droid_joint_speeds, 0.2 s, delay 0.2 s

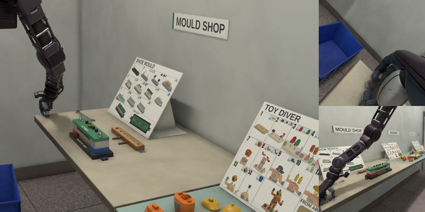R joints 32 -8 -85 41 63 -25 -39, 350 189 -2, 0 0 -100, 17 99 0, 12, tips 14 22 91, 14 57 92, 5 36 63, -8 33 56, -18 33 50. Torso joints 853. Base. Camera -592 -1534 594, 67 69 -27, 72 -69 4

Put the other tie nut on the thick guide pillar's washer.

[0.00, 0.00, 0.00, 0.00, 0.00, 0.00, 0.00, 0.96, 0.000, 0.000, 0.000, 0.001, -0.018, 0.000, 0.000, 0.000, 0.000, 0.000, 0.000, 0.000, 0.000, 0.000, 0.000, 0.000, 0.000, 0.000, 0.00]
